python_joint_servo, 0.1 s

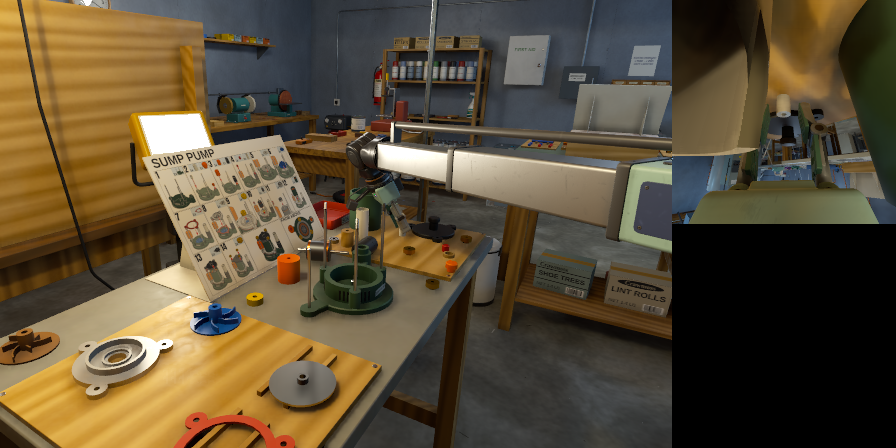R joints 30 87 274 215 -28 -94 -75, 792 -553 32, -34 -34 -87, 71 -71 0, 36. Torso joints 666. Base. Camera 372 487 406, 49 -81 -32, -86 -52 2
arm.servo_j([0.525, 1.513, 0.274, 0.215, -0.489, -1.645, -1.314])
arm.gripper.move(0.036)
torso.move(0.666)
base.move(0.000, 0.000, 0.000)

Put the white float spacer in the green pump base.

arm.servo_j([0.527, 1.509, 0.273, 0.214, -0.480, -1.630, -1.319])
